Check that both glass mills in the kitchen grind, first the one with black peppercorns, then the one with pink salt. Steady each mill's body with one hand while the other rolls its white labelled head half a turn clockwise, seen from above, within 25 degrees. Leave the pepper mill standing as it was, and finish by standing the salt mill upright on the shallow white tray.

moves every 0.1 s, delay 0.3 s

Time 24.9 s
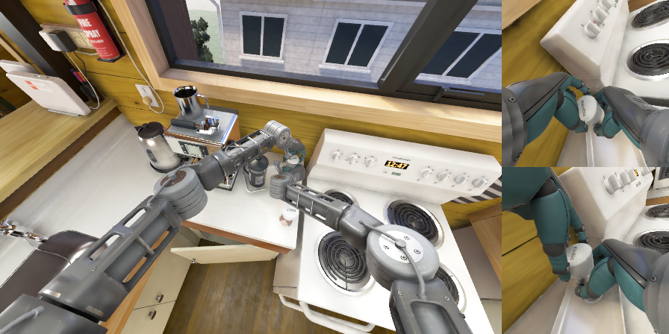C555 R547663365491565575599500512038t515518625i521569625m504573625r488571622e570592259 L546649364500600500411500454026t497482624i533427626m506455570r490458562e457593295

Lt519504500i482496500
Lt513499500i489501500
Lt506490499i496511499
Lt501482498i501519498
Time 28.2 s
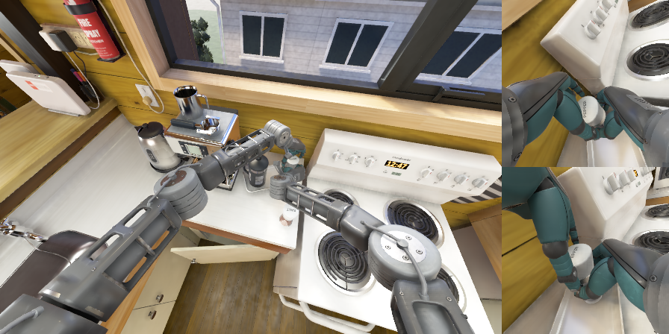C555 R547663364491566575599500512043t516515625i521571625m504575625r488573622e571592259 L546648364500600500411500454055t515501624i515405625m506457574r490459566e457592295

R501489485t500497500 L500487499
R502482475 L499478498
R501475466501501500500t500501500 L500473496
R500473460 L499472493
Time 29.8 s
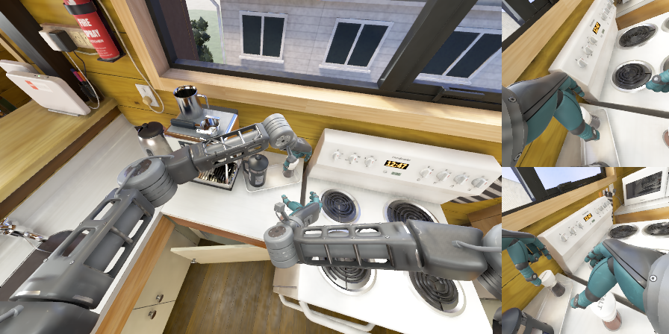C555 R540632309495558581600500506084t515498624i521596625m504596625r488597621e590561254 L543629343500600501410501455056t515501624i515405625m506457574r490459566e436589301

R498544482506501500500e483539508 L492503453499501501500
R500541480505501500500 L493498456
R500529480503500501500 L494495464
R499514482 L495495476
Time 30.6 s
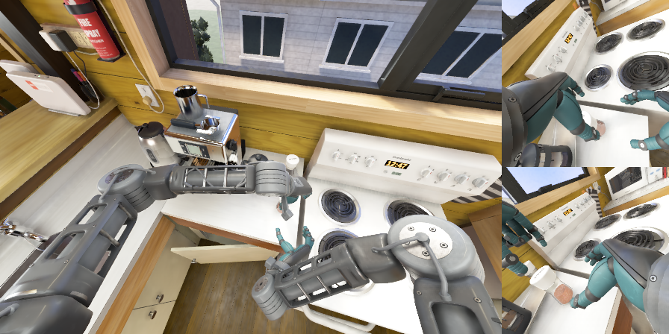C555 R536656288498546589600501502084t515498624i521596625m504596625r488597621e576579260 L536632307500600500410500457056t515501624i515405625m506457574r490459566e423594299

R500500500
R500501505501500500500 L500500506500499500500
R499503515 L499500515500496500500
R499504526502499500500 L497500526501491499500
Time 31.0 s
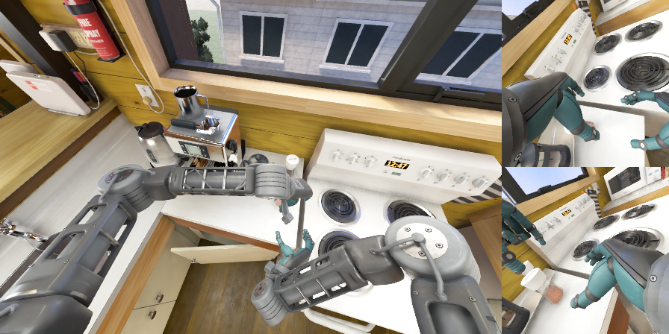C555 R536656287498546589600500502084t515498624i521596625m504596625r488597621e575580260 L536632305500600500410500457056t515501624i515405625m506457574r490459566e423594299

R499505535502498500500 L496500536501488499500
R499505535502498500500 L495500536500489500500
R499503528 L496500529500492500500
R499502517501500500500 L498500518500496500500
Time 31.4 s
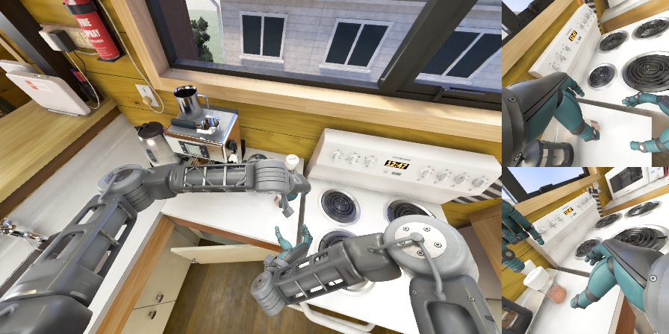C555 R536657293498544590600500502084t515498624i521596625m504596625r488597621e574580261 L536632311500600500413500451056t515501624i515405625m506457574r490459566e423594299

hold
L500500501
hold
hold
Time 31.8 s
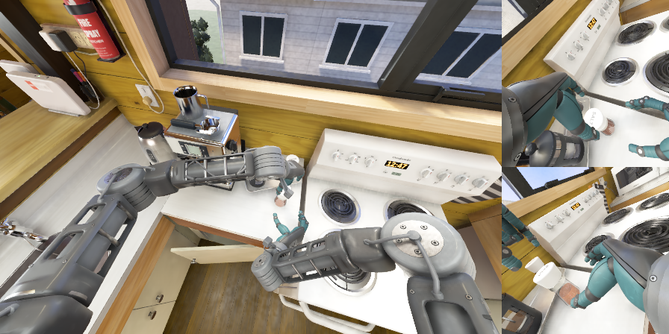C555 R535658305497542591600500504084t515498624i521596625m504596625r488597621e573579261 L534632324500600500419500441056t515501624i515405625m506457574r490459566e423594299

hold
R499502509t500506500i500495500m500495500r500494500 L500507502
R498505520 L499516504500499500500
R497508530t500506500i500495500m500495500r500494500 L498524505e498506498
R497509534500499500500t500506500i500495500m500495500r500494500 L497527506
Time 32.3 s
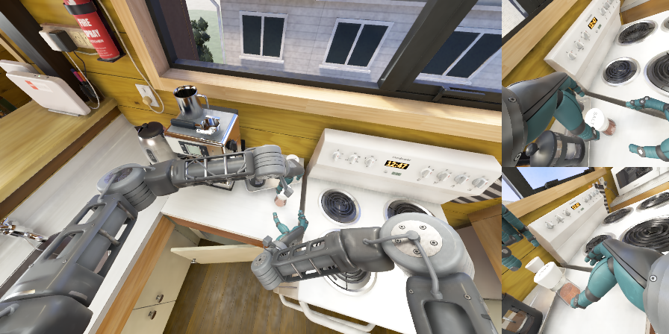C555 R535659305497542591600500504084t515498624i521596625m504596625r488597621e573579261 L534632324500600500419500441056t515501624i515405625m506457574r490459566e423594299

R497508530t500506500i500495500m500495500r500495500 L498523505
R498506522t500505500i500495500m500495500r500495500 L499518503
R498504516499500500500t500505500i500495500m500495500r500495500 L499513502
R499502513t500505500i500495500m500495500r500495500 L499511501
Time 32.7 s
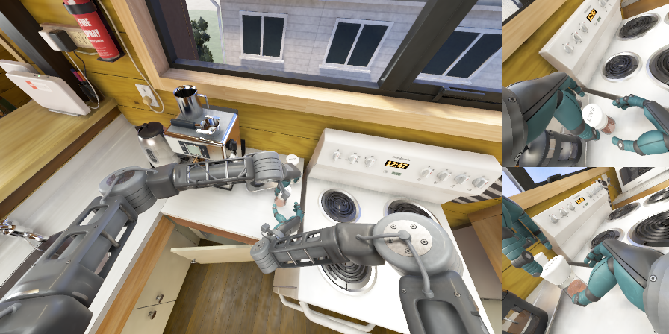C555 R534661317496542591600500504070t515505624i521590625m504590625r488589621e570580262 L533640326500600500420500440056t515501624i515405625m506457574r490459566e423596298

R500502511t500505500i500495500m500495500r500495500 L500510500
R500502509t500504500i500495500m500495500r500495500 L501509500
R500501506t500504500i500495500m500495500r500495500 L500505500
Rt500504500i500495500m500495500r500495500
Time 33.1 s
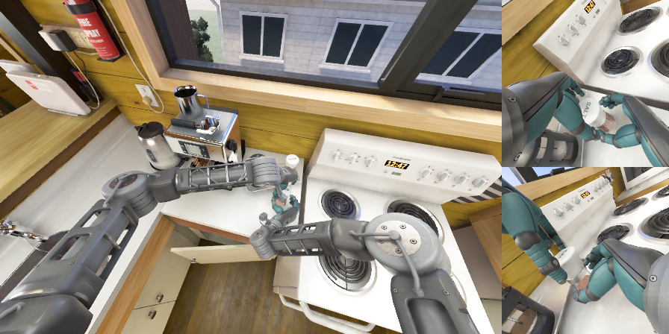C555 R533663325496543590600500504057t515511624i521583625m504583625r488583621e567582262 L533647327500600500420500440056t515501624i515405625m506457574r490459566e422599297

Rt500504500i500495500m500495500r500495500
Rt500504500i500495500m500495500r500495500
Rt500499500i500495500m500495500r500499500
Ri500495500m500495500r500501500
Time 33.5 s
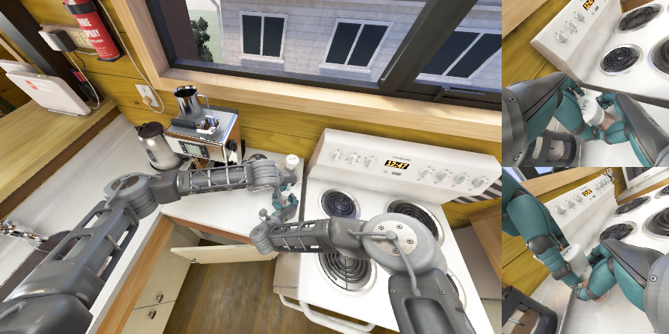C555 R533664328496543590600500504047t515516624i521577625m504577625r488577621e567582262 L533649327500600500420500440056t515501624i515405625m506457574r490459566e423600297

Ri500495500m500499500
Ri500495500
Ri500495500
Ri500495500
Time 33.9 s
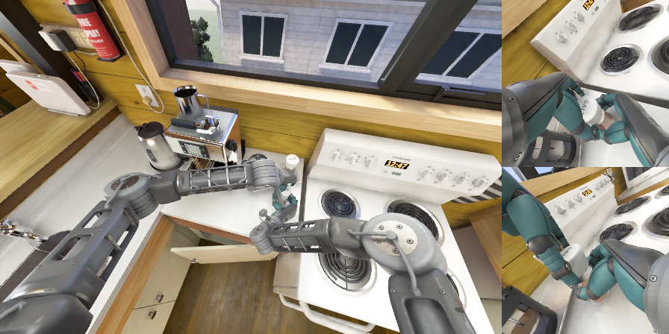C555 R533664327496543590600500504041t515515624i521571625m504572626r488575621e567582262 L533649327500600500420500441056t515501624i515405625m506457574r490459566e423600297

Rt500506499i500498499m500498499
Rt500512499i500496499m500496499r500499500
hold
Rt501512498i500494498m500496499
Rt501513498i499492498m500495499r500498500
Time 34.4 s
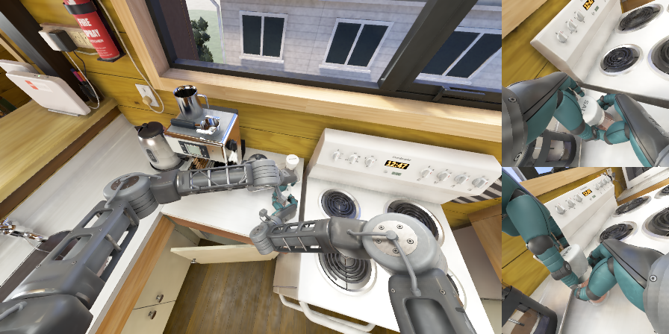C555 R533664327496543590600500504038t515516624i521566625m504572625r488575621e567582262 L533649327500600500420500440056t515501624i515405625m506457574r490459566e423600297

Rt501514497m500494498
Rt501516497i499490497m500493498 Lt500494500i500505500
Rt501517497r500498500
hold
Rt501518497 Lt500495500i500504500
Ri500490498r500498500 Lt500495500i500505500
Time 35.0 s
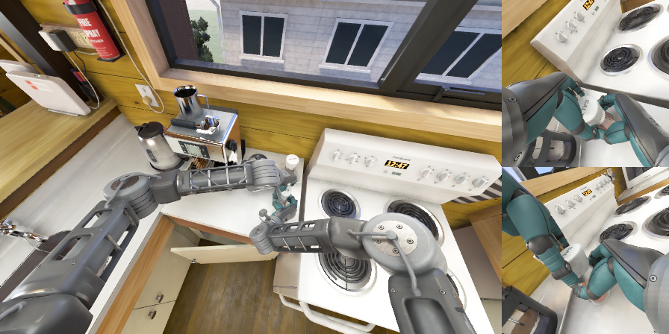C555 R533664327496543590600500504035t515518624i521566625m504571625r488574622e567582262 L533649327500600500420500440052t515499624i515408626m506457574r490459566e423600297

Rt501519497m500493499 Lt500495500
Lt500495500i500505500
Rt501521496i499489497m501493498r500497499 Lt500496500i500505500
Rt501523495i499488496m501492497 Lt500496500i500505500
Lt500497500i500505500
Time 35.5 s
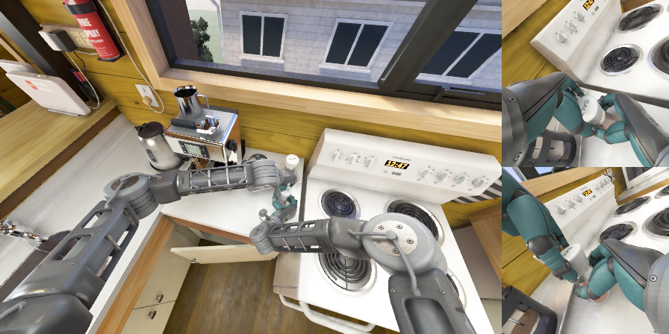C555 R533664327496543590600500504035t515518624i521565626m504571625r488573622e567582262 L533649327500600500420500440041t515491624i515414625m506457574r490459566e423600297

Lt501501500i500505500
Rm500493498 Li500505500
Lt500502500i500505500
Li500505500
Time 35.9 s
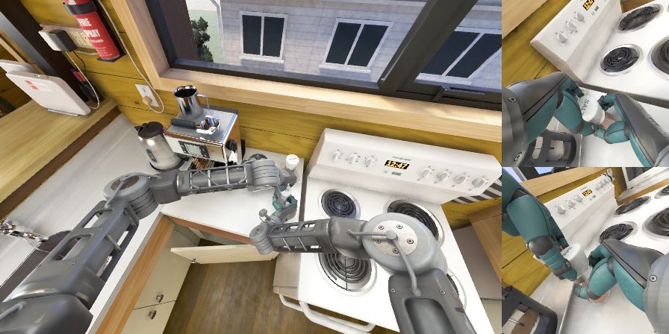C555 R533664327496543590600500504035t516518624i521565625m504570625r488573621e567582262 L533649327500600500420500440035t515488624i515421626m506457574r490459566e423600297

Lt500495500i500503499
Lt501489499i501509498m500500497r500500498
Lt501483498i502514497r500500497
Lt501484498i502515497m500500497
Lt500483498i501517497m500500497r500500497
Li501517497m500500497r500500497
Lm500500497
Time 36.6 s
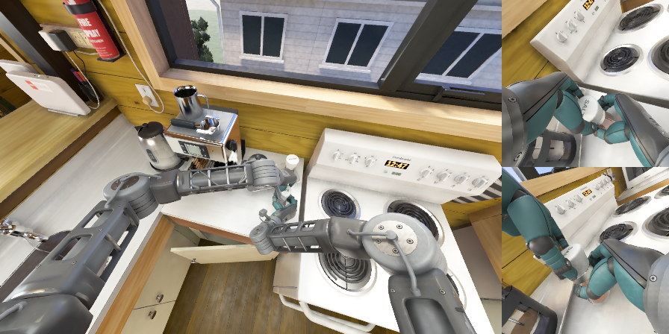C555 R533664327496543590600500504035t516518624i521565625m504570625r488573621e567582262 L533649327500600500420500440032t515488624i515425625m506456572r490459564e423600297

L500500500t501484498m500500497r500500497
hold
Lm500500497r500499497
hold
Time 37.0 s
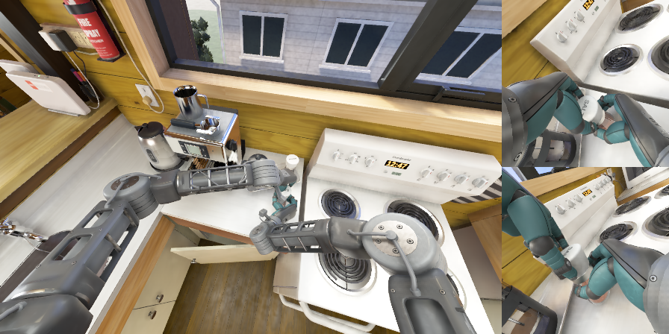C555 R533664327496543590600500504035t516518624i521565625m504570625r488573621e567582262 L533649327500600500420500441031t515487624i515425625m506456568r490459561e423600297

Lm500500497r500499498
hold
hold
Lm500499499r500499499
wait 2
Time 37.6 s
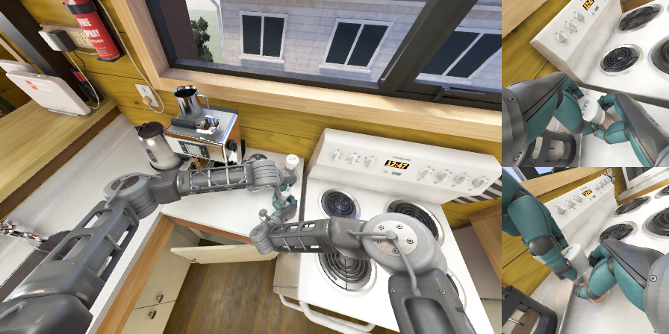C555 R533664327496543590600500504035t516518624i521565625m504570625r488573621e567582262 L533649327500600500420500441031t515487624i515425625m506456563r490458557e423600297

hold
Lt501491499i501508498m500500501r500500501
Lt500504500i500496500m500500502r500501502
Rt500523495 Lt500505500i500495500m500501503r500501503
Lm500501503
Lr500500502
Lm500500502r500500502
Lt500499500i500502500
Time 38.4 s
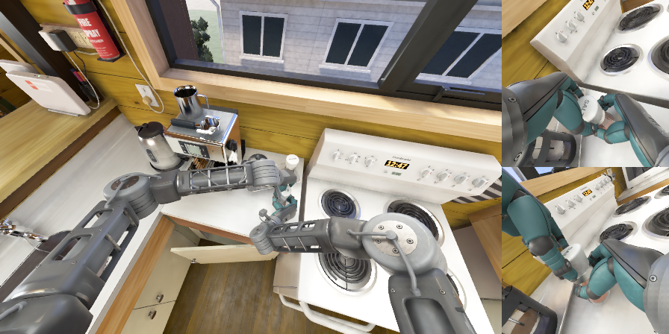C555 R533664327496543590600500504035t515518624i521565625m504570625r488573621e567582262 L533650327500600500420500440037t515491624i515422625m506456565r490458558e423600297

Lt500492500i500508500m500500502
Lt500483499i501516498r500500501
Lt501479498i502519497
Lt497481497i503519496
Lt496481497i504519496
Lt495481497i504519495m500500501
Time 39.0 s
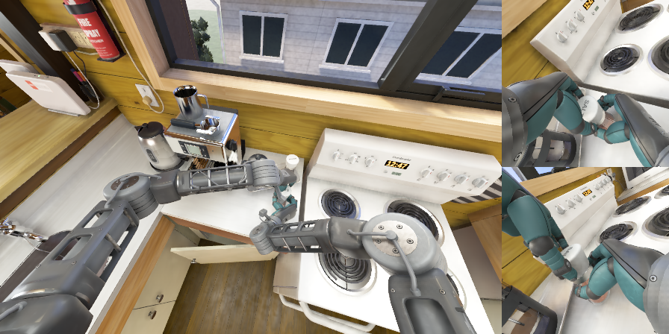C555 R533664327496543590600500504035t515518624i521565625m504570625r488573621e567582262 L533649327500600500420500440032t515488624i515425625m506456568r490458561e423600297

Lt495480497i505520495
Lt496479498i505520495r500500501
Lt496477498i504521495
Lt497477498i502521495
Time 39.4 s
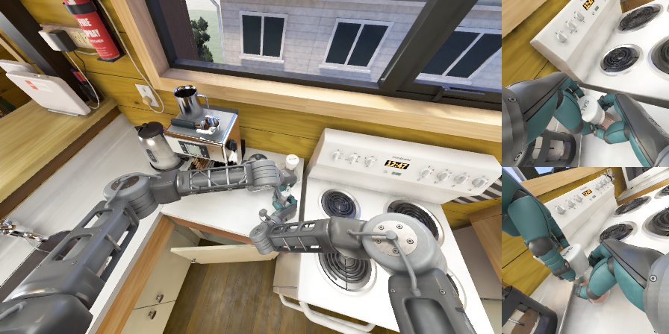C555 R533664327496543590600500504035t515518624i521565625m504570625r488573621e567582262 L533650327500600500420500440031t511487624i518425625m506456569r490458561e423600297

Lt499477499i500522495
Lt502478499
Lt497499501i504503500
L500500500500500501500t496503500i503500500
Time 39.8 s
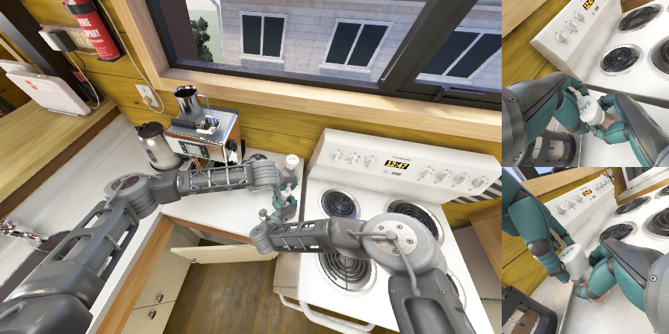C555 R533664327496543590600500504035t515518624i521565625m504570625r488573621e567582262 L533650327500600500420500440025t500483624i529428625m506456570r490458562e423600297

Lt497504500i502499500
Lt503505500i497497500
Lt512507501i489493500
Lt519508500i482493499
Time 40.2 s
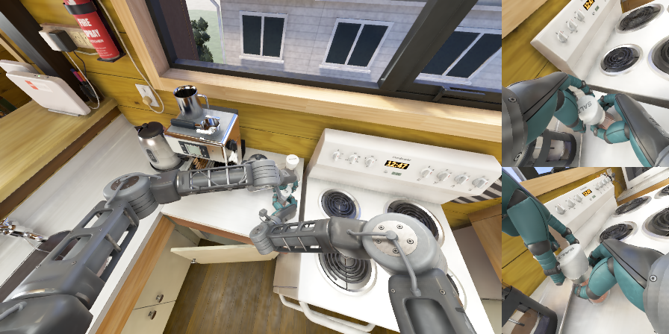C555 R533664327496543590600500504035t516518624i521565625m504570625r488572621e567582262 L533649327500600500420500440024t493482624i537429626m506456570r490458562e423600297

Lt519506500i482495500
Lt512499499i489502499
Lt506489499i496512499
Lt502481498i500519497
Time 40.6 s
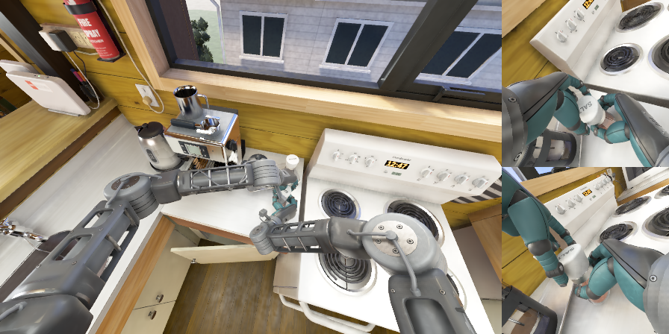C555 R533664327496543590600500504035t515518624i521565625m504570625r488573621e567582262 L533649327500600500420500440034t503489625i527423625m506456570r490458562e423600297

Lt497481497i502519496
hold
Rt499523495 Lt496481497i504519496
Lt496480498i505519496
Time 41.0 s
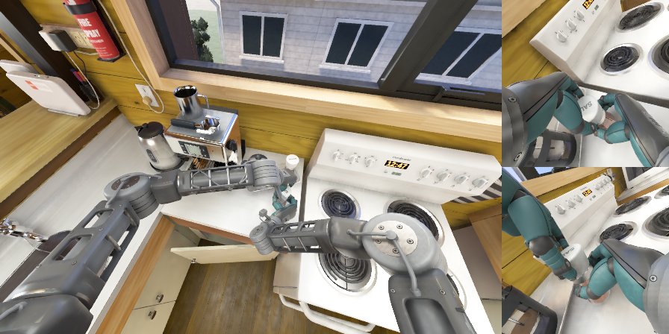C555 R533664327496543590600500504035t515518624i521565625m504570625r488573621e567582262 L533649327500600500420500440032t515488624i515425625m506456570r490458562e423600297

Lt495479498i505520496
Lt496478498i504520495
L500500500t497477498i503521495
Lt499477498i501522495
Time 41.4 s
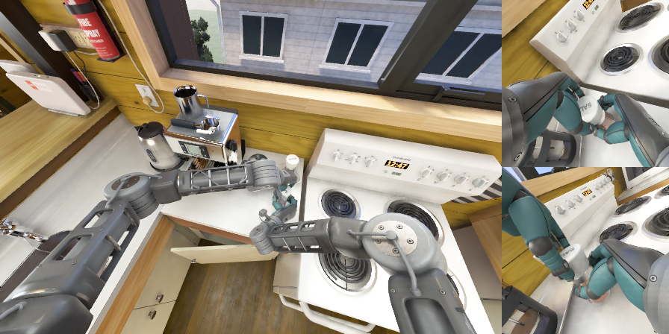C555 R533664327496543590600500504035t515518624i521565625m504570625r488573621e567582262 L533650327500600500420500440030t509486624i519426625m506456570r490458562e423600297

Lt501477499i499522495
Lt496498501i504504500
Lt497502501i504501500
L500500499500500500500t498504500i503499500
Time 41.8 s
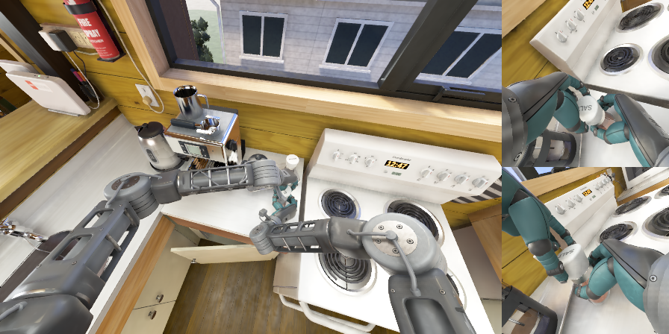C555 R533664327496543590600500504035t515518624i521565625m504570625r488573621e567582262 L533650327500600500420500440024t498481624i531429625m506456570r490458562e423600297

Lt501503500i499498499
L500501500t509506500i492494499
Lt516508501i484492500
Lt520507500i481494500
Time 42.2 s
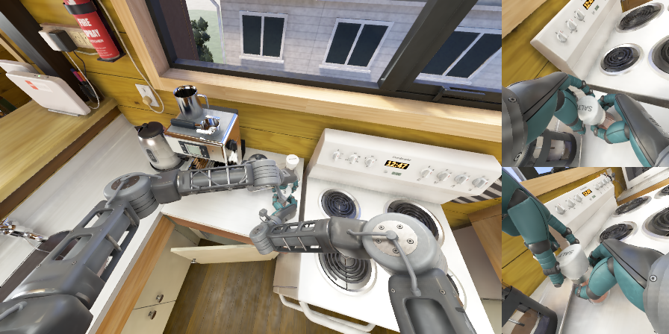C555 R534664327496543590600500504035t515518624i521565625m504570625r488573621e567582262 L533649327500600500420500440026t492483624i538429626m506456570r490458562e423600297

Lt515502500i486499500
Lt508492499i493508499
Lt503483498i499517498
Lt501480497i501519497
